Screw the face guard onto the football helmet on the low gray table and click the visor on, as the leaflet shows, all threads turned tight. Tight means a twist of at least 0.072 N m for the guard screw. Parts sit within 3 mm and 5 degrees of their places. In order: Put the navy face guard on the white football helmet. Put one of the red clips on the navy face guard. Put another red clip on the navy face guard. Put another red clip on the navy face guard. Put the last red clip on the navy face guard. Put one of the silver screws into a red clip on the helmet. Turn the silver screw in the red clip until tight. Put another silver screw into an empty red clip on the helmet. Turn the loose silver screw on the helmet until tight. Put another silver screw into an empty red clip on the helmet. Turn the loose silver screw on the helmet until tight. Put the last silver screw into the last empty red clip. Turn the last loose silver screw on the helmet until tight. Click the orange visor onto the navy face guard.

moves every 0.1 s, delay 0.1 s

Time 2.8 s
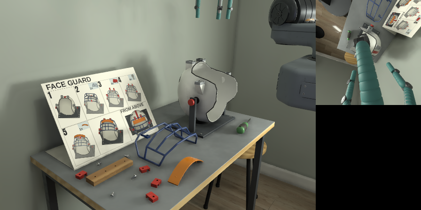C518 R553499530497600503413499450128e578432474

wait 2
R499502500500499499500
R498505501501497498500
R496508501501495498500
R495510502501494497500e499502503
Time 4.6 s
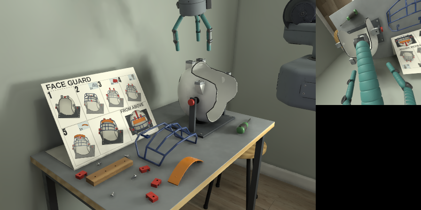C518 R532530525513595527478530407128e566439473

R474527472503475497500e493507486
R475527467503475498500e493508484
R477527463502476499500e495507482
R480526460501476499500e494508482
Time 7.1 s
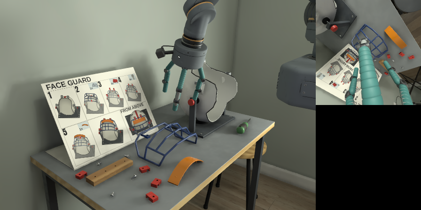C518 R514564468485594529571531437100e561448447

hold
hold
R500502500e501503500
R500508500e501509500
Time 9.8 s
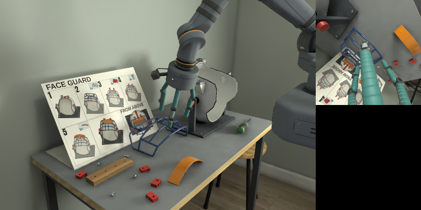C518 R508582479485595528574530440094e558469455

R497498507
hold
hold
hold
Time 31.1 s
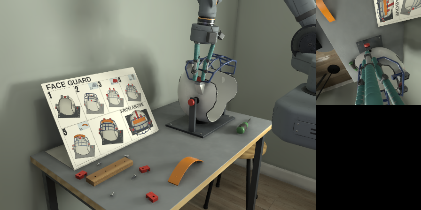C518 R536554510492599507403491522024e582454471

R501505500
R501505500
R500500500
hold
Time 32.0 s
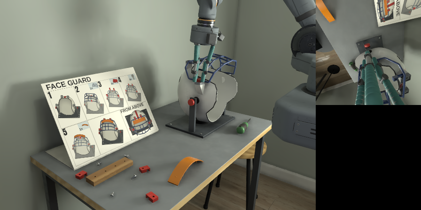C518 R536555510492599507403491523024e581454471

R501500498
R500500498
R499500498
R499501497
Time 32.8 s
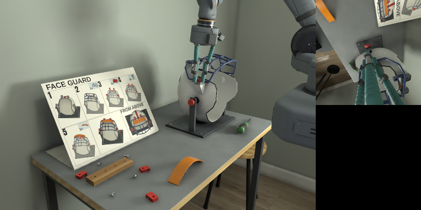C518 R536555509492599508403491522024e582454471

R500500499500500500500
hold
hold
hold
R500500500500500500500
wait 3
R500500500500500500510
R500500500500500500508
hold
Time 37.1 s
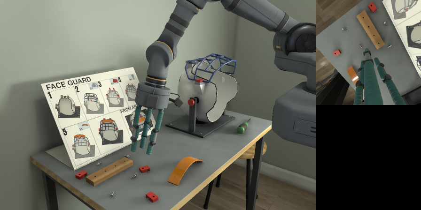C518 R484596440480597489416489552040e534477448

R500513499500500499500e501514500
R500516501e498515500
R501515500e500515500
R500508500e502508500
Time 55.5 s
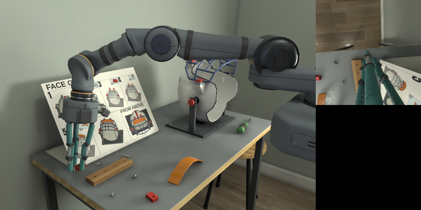C518 R434604427488597481401489504024e499515436

R505492509501502502500
R514481520504506504500
R523472531506510507500e535449519
R530466540508513511500e547444520
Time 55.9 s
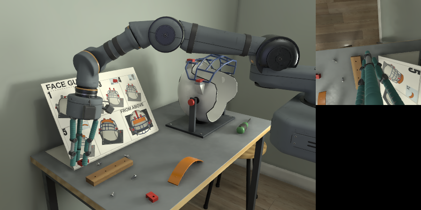C518 R440596436479597488403481513024e509500441

R534465544508515512500e553447518
R536466544506516510500
R537467544504516506500
R537469545501516502500
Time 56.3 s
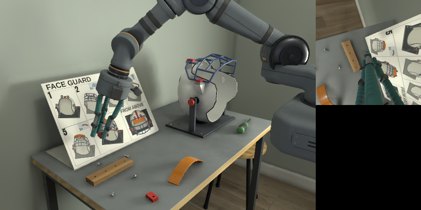C518 R453583452463593502411464529024e531479449

R536470546499516499500
R537470547497517498500
R538470546497517499500
R538470546497517499500
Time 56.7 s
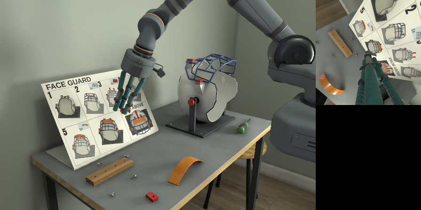C518 R471567474463592510424464553024e547468456

R538469547498518499500
R537470547498518499500
R537471546498518499500
R537470547498518500500
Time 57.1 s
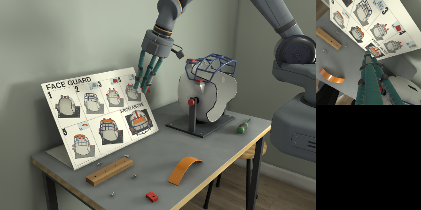C518 R488553495467593517441466573024e562461462

R538471547498518500500
R538471548498518500500
R538472548499518500500
R538473548499518501500
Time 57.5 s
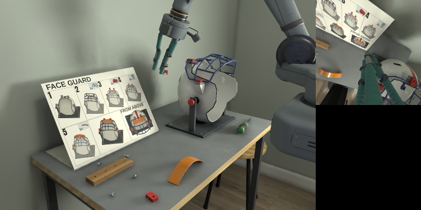C518 R503542513470593521460468586024e573458466

R538474548499517501500
R539475549499516501500
R540478549499516500500
R541481550498516499500
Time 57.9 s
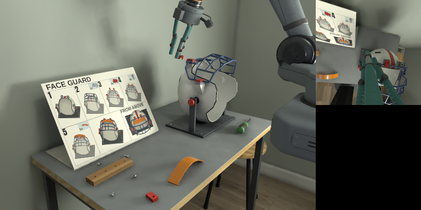C518 R520531533475593526484469594024e579459472

R541486549497516497500
R540495549495515496500
R537506546494513496500
R529518536495511498500
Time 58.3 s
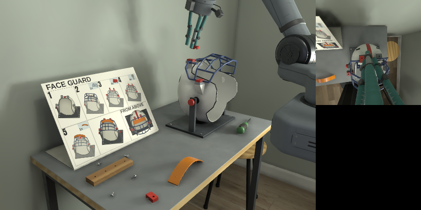C518 R538526554485596524505476597024e577468489

R521524525497509499500
R511518513499505499500
R503509505500502499500
R500504501
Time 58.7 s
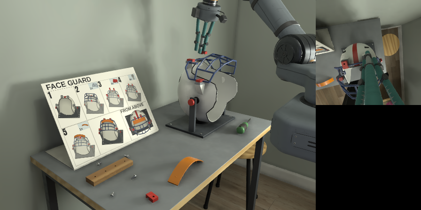C518 R546534564489597521515481597024e577474496

hold
hold
hold
hold
R498500498
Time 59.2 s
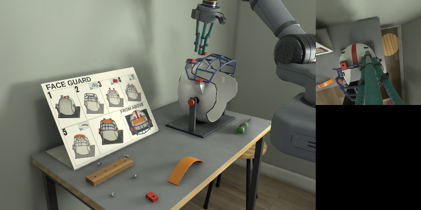C518 R546534564489597521516480597024e577474496

R496502496
R495505494
R495507494501500501500
R497505496
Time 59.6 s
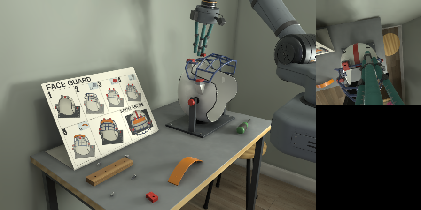C518 R544536562489597522516480597024e577472493

R500502498500500500500
R500501500
hold
hold
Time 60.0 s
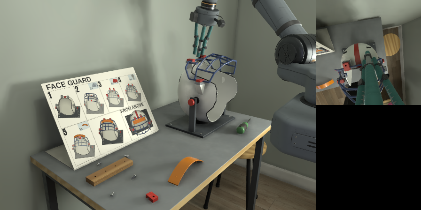C518 R544537561489597522516480597024e578472493

hold
hold
R500502500
R500504500
R500504499
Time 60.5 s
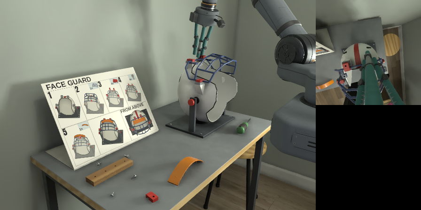C518 R543538561489597522516480597024e578472493

R500504499
R500504500e504502502
R500500500e500500500
hold
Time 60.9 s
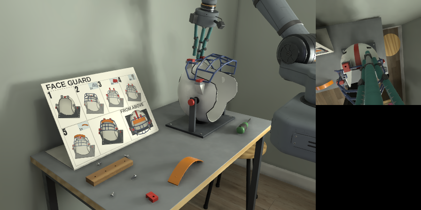C518 R543538561489597522515480597024e578471493

hold
hold
hold
hold
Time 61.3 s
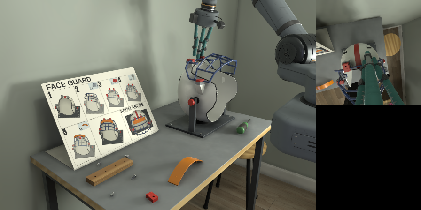C518 R543538561489597522516480597024e578471493

R499500499
R498501499
R498501500
R498500501
R497500501
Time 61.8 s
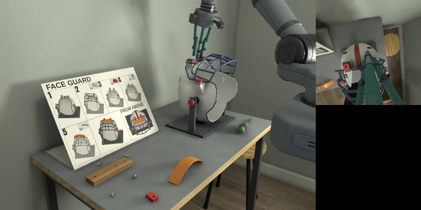C518 R543539561489597522516480597024e577472493

R497500501
hold
hold
hold
R497500500
R496500500
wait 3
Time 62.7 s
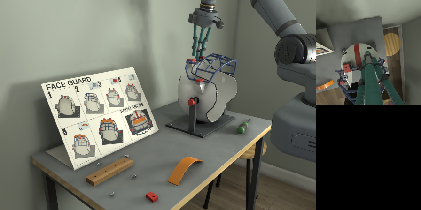C518 R543539561490597522516480597024e577472493

hold
R499500500500500500500
hold
hold
hold
R500500500500500500500
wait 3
R500500500500500500510
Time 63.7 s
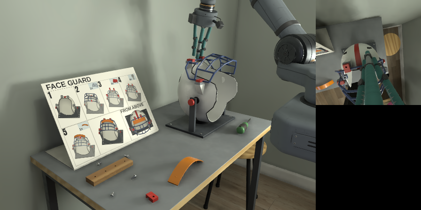C518 R543539561490597522516480597024e576472493

R500500500500500500508
hold
hold
R500500500
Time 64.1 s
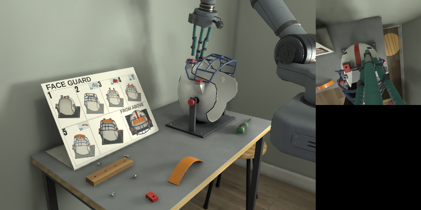C518 R543539561490597522516480597032e576472493

R498498499
R497496498500500501500
R498495499
R500494498500499501500
R501488495501498500500
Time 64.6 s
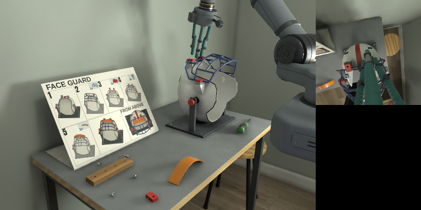C518 R542537561489597522516480597032e577471492

R501479489502495499500
R498471477503490499500
R495468464505484499508
R491475450507479499500
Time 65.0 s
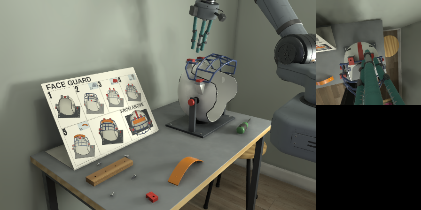C518 R541527553487596524504476597032e580463482

R487486441507477499500
R484497438505475499500
R482506437503474497500
R481512437502473496500
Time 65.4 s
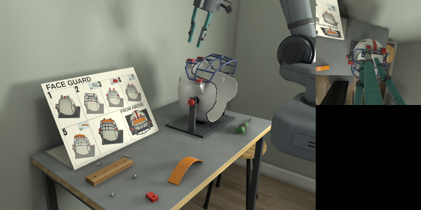C518 R535522528479593529470466589040e590453460

R480516437502471495500
R481518437502470495500
R481520439501470495500
R481522439501470495500
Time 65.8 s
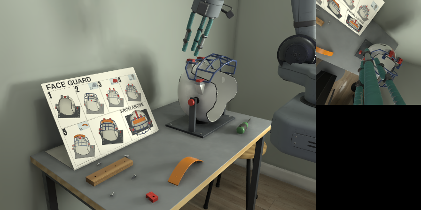C518 R527529501474594523433465565040e594451450

R480523439502469496500
R480524439503469496500
R480524439503468497500
R481525441503468497500
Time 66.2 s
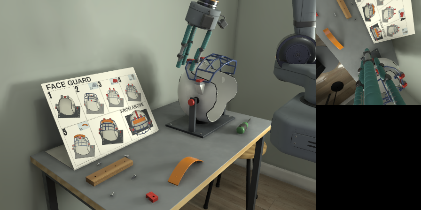C518 R518540475471595515409468525040e592451447

R481527442503469498500
R481529441503469498500
R481530442503469499500
R481531444503469500500
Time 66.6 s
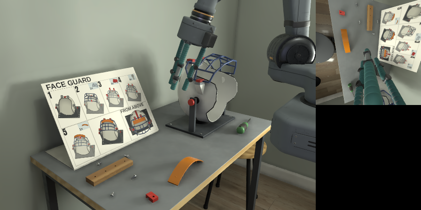C518 R509553446470595505408472473040e581451444

R482533444504469500500
R483535446504471499500
R483538448504472498500
R484543451505473495500
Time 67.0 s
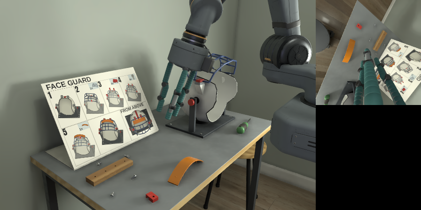C518 R502566425471596499425476438040e561455435

R485547455505474491500
R488551461506475487500
R490554468506477485500
R493550478504481487500
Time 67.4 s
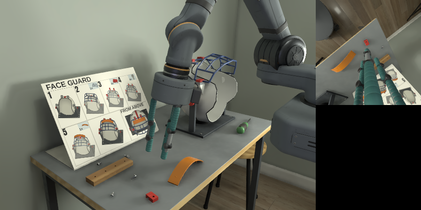C518 R496590405491600500457495410040e534469419

R496541487502485491500
R498524495500492496500
R499510499499497499500
R500503500
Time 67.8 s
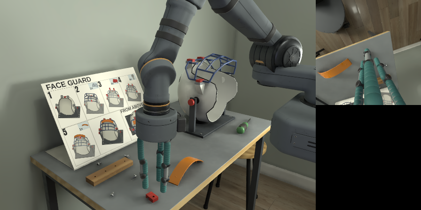C518 R495602401500600501470501405040e523478413

R500501500500500501500
hold
hold
hold
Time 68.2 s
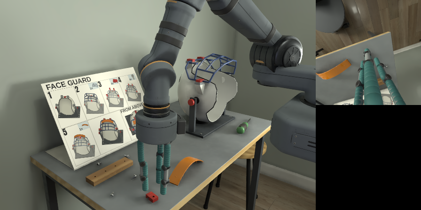C518 R495602401499600500471500404040e523478413

R500502500
R500506500500501500500
R500512499500502500500
R501517499500502500500
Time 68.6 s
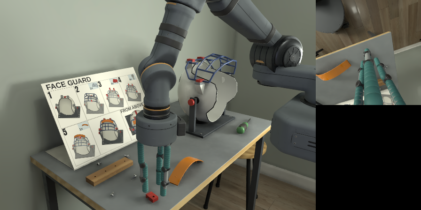C518 R495605401499600500469500405040e522480412

R501518499500502500500
R501515500
R500509500
R499504500
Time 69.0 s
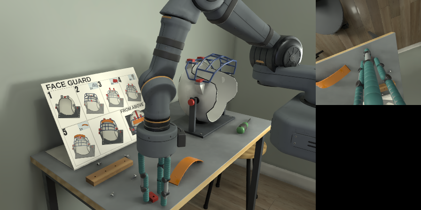C518 R495611401500600500468500405040e519485411

R500501500
hold
hold
R500500500500500500480
hold
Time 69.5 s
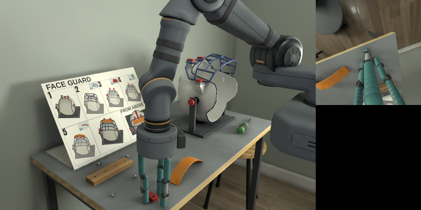C518 R495612401499600500468500405040e519485411

hold
hold
hold
hold
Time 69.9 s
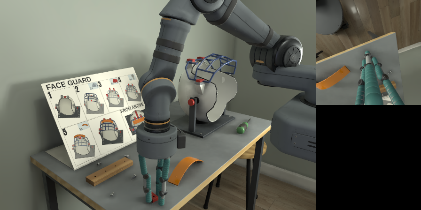C518 R495612401499600500467500405024e519485411

R500500500500500500495
R500497500
R500492500
R500486500
R500482500
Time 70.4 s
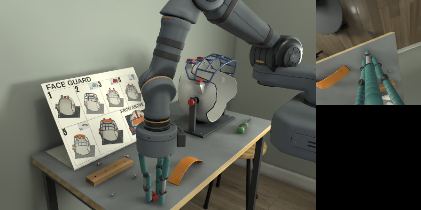C518 R495609401499600500467500405024e521483412

R501486500
R500493500
R500498500
R499499500
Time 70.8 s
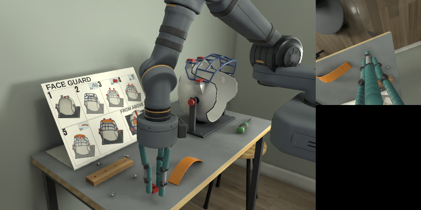C518 R496604401499600500467500405024e522480412

hold
hold
R500495500500502501500
R501487501499505502500
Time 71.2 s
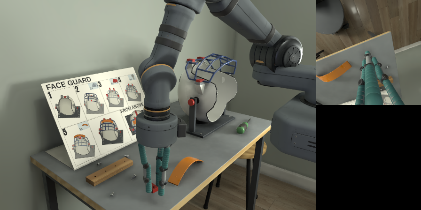C518 R495603401499600500466500406024e523479412

R502470504497512505500
R504454508496520509500e541467522
R507443515494526512500
R511440521492529514500
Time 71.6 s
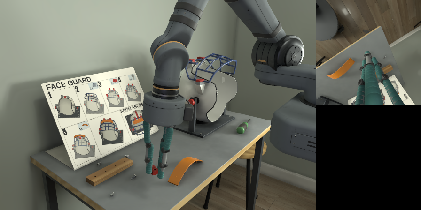C518 R497585405485599497443488419024e540465421

R514442528491531511500
R517446534492533507500
R521452539492534502500
R524456543493535499500
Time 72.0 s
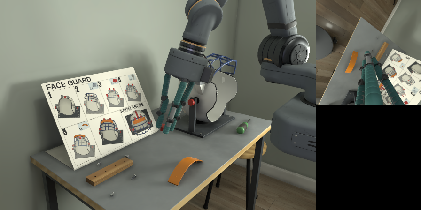C518 R505562419470595496415471457024e568453436

R526460547493536498500
R527464549493537498500
R528468552493539498500
R529471554494539499500e541501511
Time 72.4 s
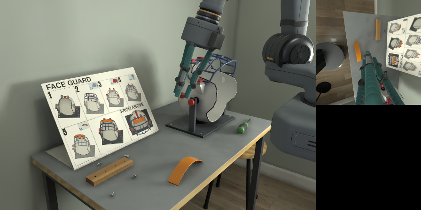C518 R516546440470595501405470512024e591450444

R530473555495540499500e538501510
R532475556494541500500e533501507
R531478557494541501500e528500503
R531480557495541502500e523500500
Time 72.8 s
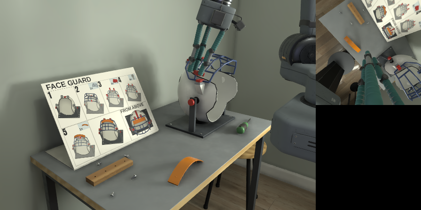C518 R530534463473596510430473566024e606451447

R531481558496541502500
R532482558497541503500
R532483559497541503500
R533484559497540504500
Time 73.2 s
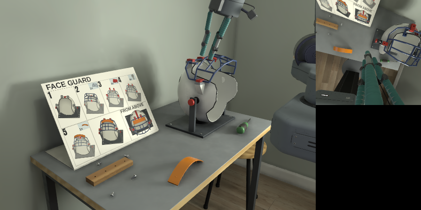C518 R546525491478595520491478597024e612451447

R533484560497540505500
R533484559498540505500
R533484559499540505500
R532485558499538506500
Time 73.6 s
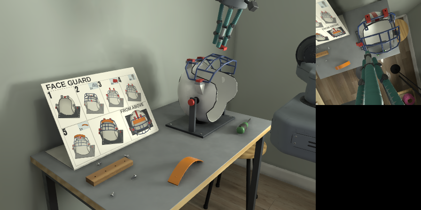C518 R559519513483595526543483589024e610451451

R532485558499537507500
R533484559499536507500
R533485559499535507500e493508537
R532488557498534506500
